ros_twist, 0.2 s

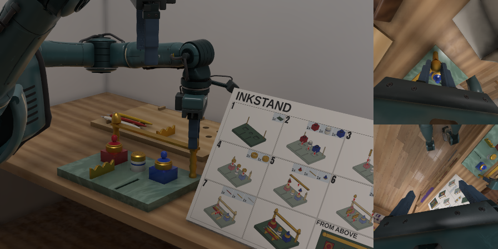R 332 -118 401, 0 0 -100, 0 100 0, 110. L 484 214 113, 0 0 -100, -30 -95 0, 24. Base. Camera 213 -1132 613, 17 93 -32, 98 -17 3

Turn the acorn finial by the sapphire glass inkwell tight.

right_twist: {linear: {x: 0.000, y: 0.000, z: 0.000}, angular: {x: 0.00, y: 0.00, z: 0.00}}
right_gripper: {position: 0.110}
left_twist: {linear: {x: 0.002, y: -0.004, z: 0.000}, angular: {x: -0.01, y: 0.00, z: -0.51}}
left_gripper: {position: 0.014}
cmd_vel: {linear: {x: 0.000, y: 0.000}, angular: {z: 0.00}}
